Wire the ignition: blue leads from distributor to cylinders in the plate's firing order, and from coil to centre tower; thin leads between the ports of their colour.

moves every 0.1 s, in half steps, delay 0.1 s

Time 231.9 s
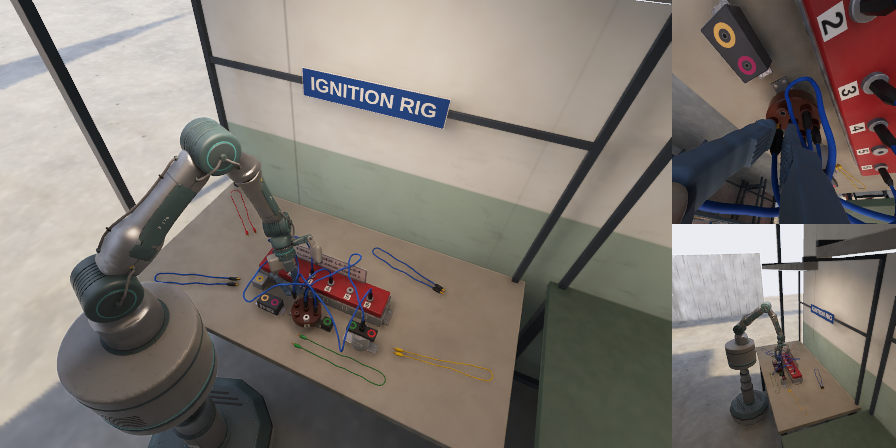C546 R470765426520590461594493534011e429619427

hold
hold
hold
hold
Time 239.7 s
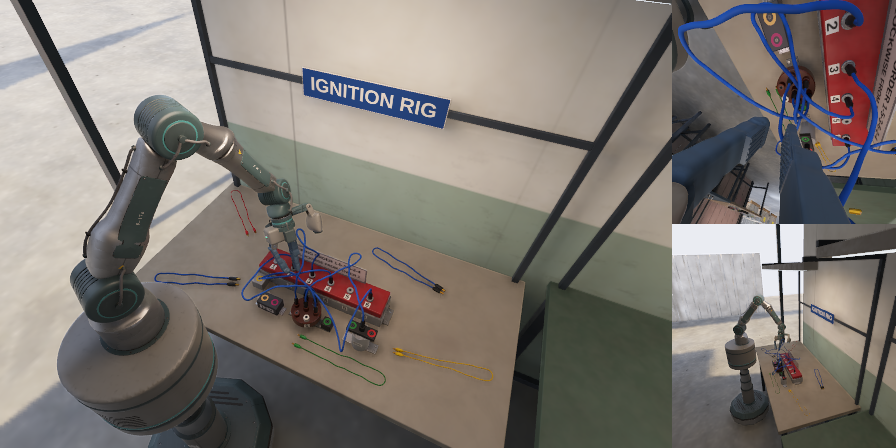C546 R471731427522588457584505554020e415601416

R484430503488472510500
R481456507486468513500
R477484510484466513500
R475502511484466513500
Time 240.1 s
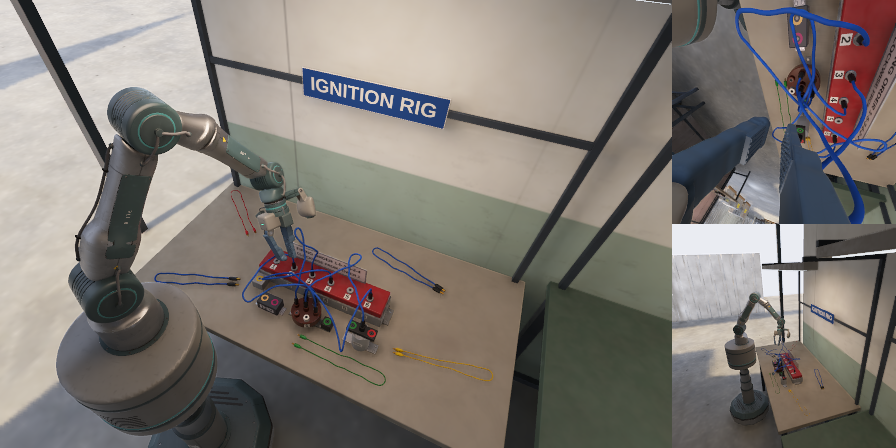C546 R468719428525586455570516569020e407594411

R475508511484466513500
R475508509486466513500
R473510509486466513500
R473510509484466513500
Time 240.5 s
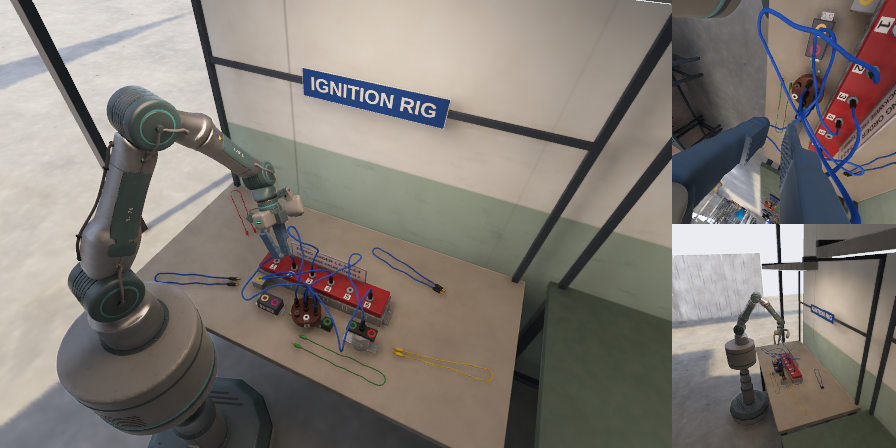C546 R464721431528583452549530582020e405595415

R474510511484466511500
R475510511484468511500
R475510509484468513500
R473510509484468513500
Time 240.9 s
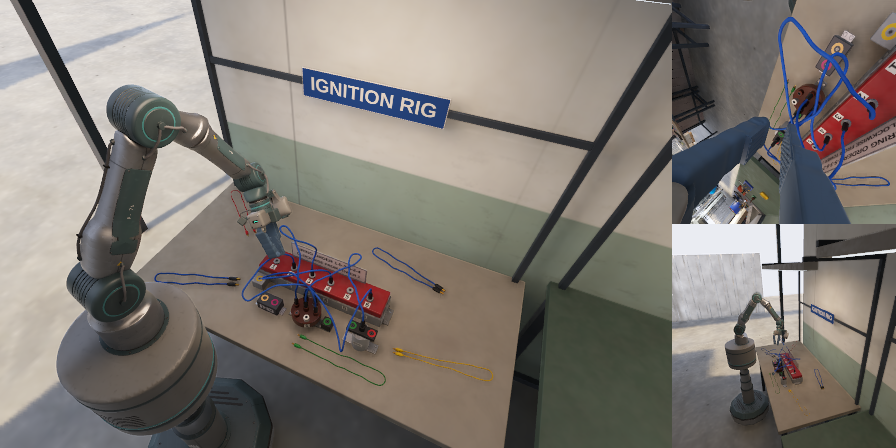C546 R459724434533580450525544586020e403596419

R474508511484468513500
R474508511484468511500
R475510509482468511500
R475510509482468511500
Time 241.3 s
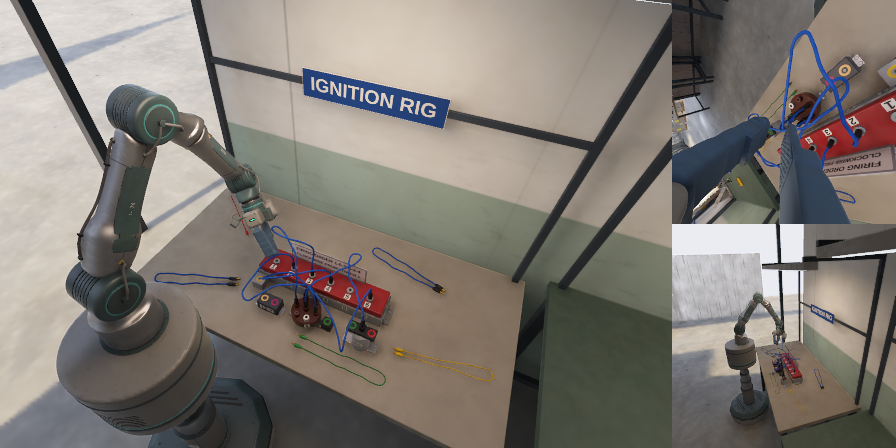C546 R454726436539577449501555583020e400598423

R474510511482468513500
R474510511482468513500
R474510511482468511500
R474510511482468511500
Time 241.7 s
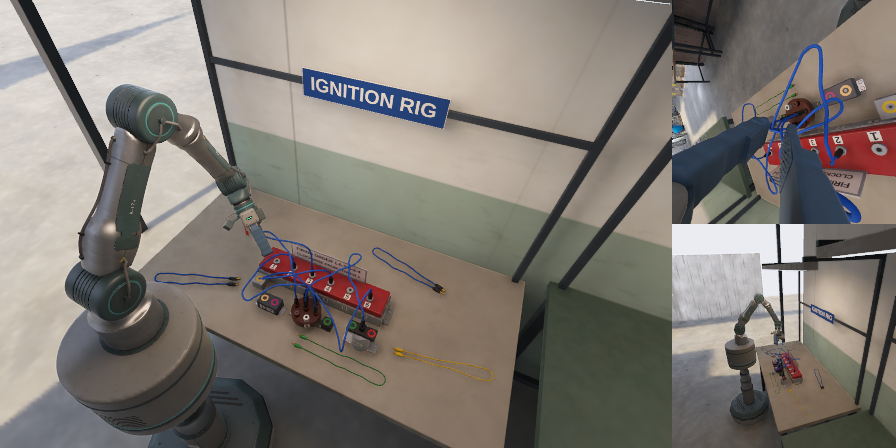C546 R449729439544573448477565572020e398600428

R474510511480468512500
R473512509480468512500
R475512509480468512500
R475512511479470510500
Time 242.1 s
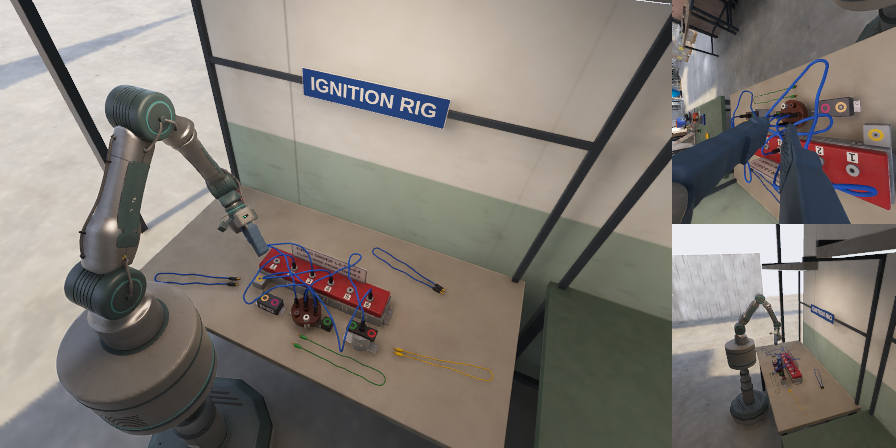C546 R444731441550570449456572554020e394602433

R474512511479470510500
R474514511479470510500
R473512509479470510500
R473512509477470510500
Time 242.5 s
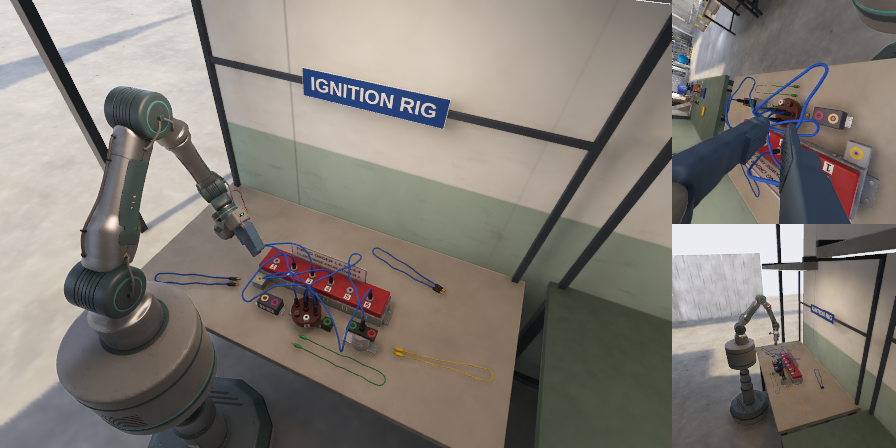C546 R439734444556566450441575532020e390605438

R475512511477470510500
R475514511477470510500
R474514511477470510500
R474512511477470508500
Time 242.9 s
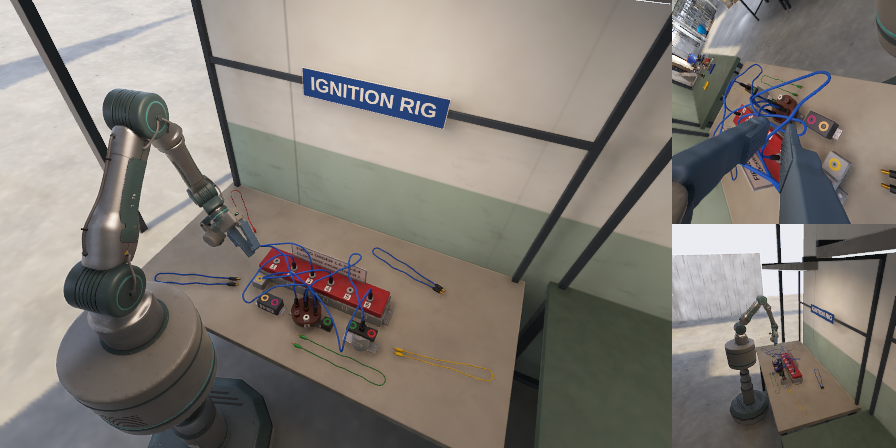C546 R434738446563562452432573505020e386609443

R475512511477470508500
R475512509475470509500
R475512511475470509500
R474514511475472509500
